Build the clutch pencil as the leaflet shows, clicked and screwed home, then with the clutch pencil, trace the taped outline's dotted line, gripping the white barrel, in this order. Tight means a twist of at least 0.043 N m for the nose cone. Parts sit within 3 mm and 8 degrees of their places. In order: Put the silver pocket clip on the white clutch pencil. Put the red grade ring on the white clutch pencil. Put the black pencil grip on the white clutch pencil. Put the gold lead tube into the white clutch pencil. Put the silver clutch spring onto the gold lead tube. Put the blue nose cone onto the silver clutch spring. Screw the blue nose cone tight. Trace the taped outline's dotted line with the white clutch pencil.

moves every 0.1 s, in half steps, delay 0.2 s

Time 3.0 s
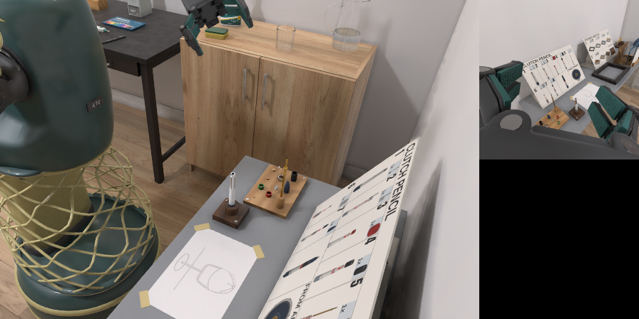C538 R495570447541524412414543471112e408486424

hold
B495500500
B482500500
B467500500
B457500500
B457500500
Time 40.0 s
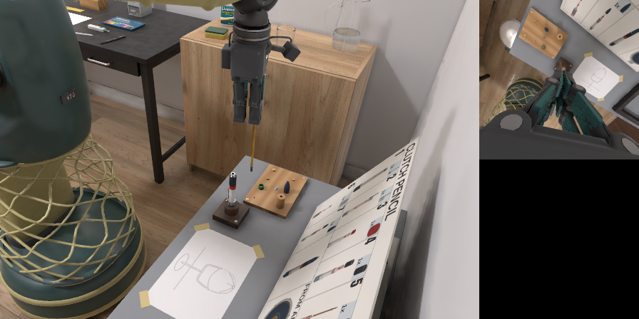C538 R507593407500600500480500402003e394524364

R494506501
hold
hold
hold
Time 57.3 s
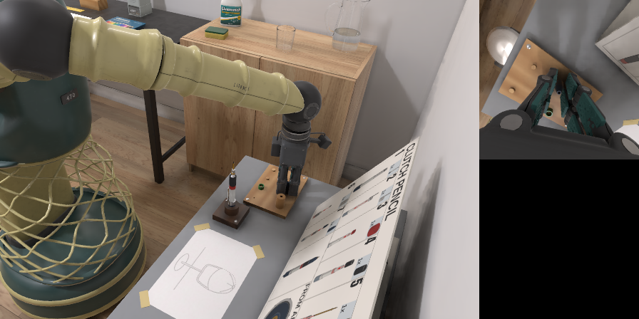C538 R537653421500600500487500401009e432550380

hold
hold
R501488502
R501470502
R498444501
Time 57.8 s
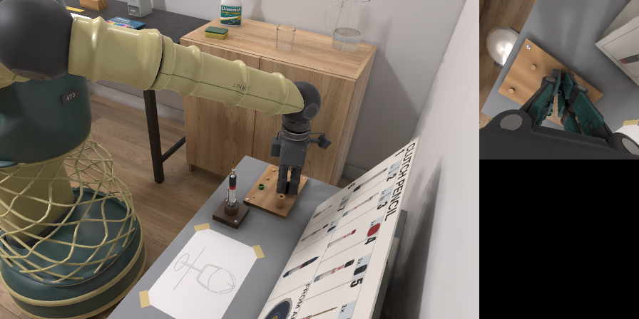C538 R537652421500600500487500401008e432550380

R496422500
R485410496e471462493
R469410489e460458485
R448424481e447454473
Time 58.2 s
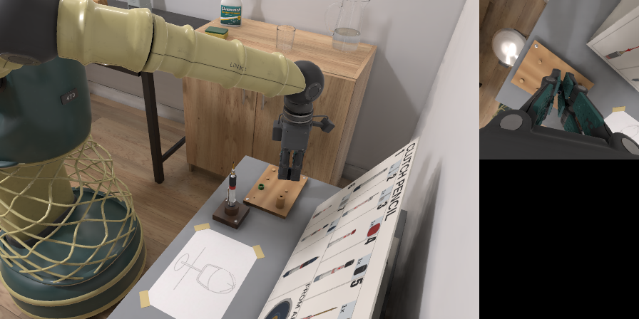C538 R536640421501600500487500401008e429545380

R430438474e434454463
R418450473e426460456
R415456470
R415458470
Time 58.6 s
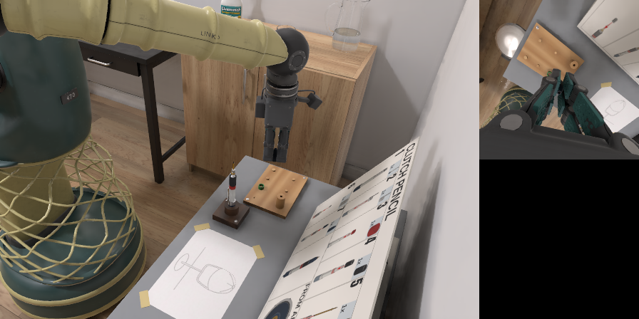C538 R524624416501600500487500401008e417535374

R415458470
R421462474
R433470477
R456488484
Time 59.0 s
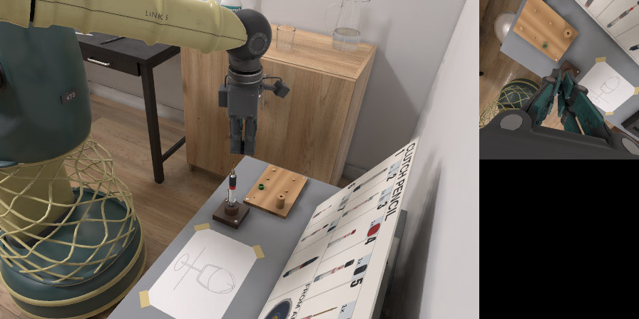C538 R506615409501600500487500401008e399527365

R479502492
R492508497
hold
hold
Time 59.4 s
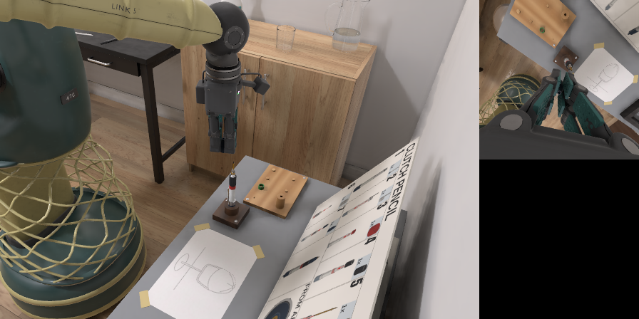C538 R497613406501600500487500401008e390525360

hold
R514502492
R526504480499500503500
R529510476e521518497
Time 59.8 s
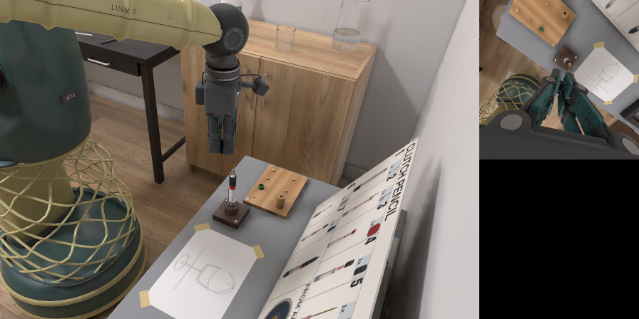C538 R497613406500600500487500401008e389525360

R523516483500500500500
R511522491
R503528497
R500530500
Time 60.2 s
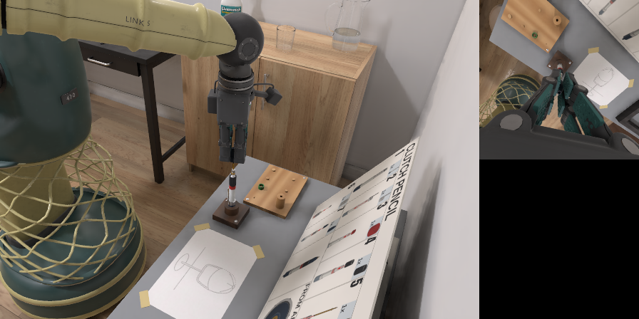C538 R503615402499600500487500401008e393528360

R501524502
R501512502
hold
R498500501
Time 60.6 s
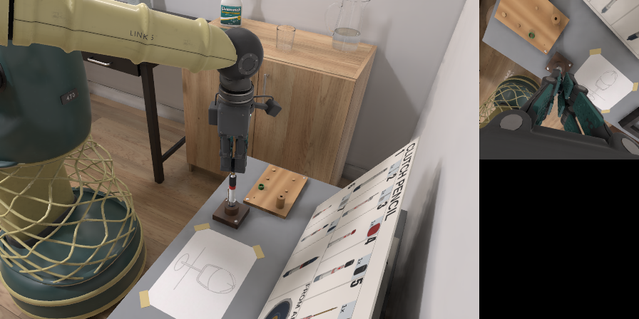C538 R503621402500600500487500401008e395530359

hold
hold
R501506502
R501514502
R500518500
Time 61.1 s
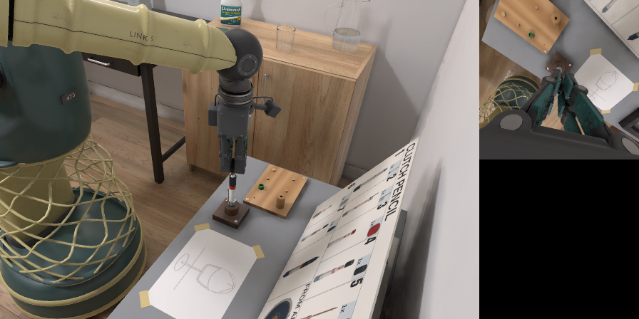C538 R503621402500600500487500401008e395530359

R500516500
R500510500
hold
hold
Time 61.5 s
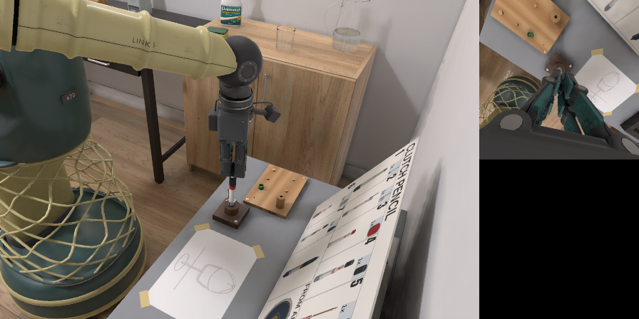C538 R503624402500600500487500401008e396531359

R500506500500544500500
R500506500500588500500e501470528
R501508502500606500500
R500508500500608500500
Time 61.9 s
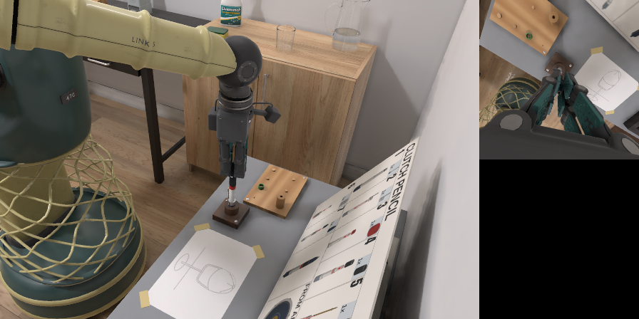C538 R503624401500600500474500403008e396529360

R500508500500608500500
R500508500500608500500e505460546
R500508500502608499500
R500508500502608499500
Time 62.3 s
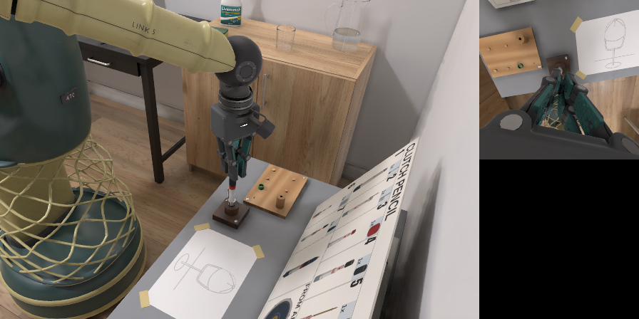C538 R503624402500600500413499451008e397520370

R500508500500608500500
R501508502500608500500
R500508500500608500500
R500508500500608500500
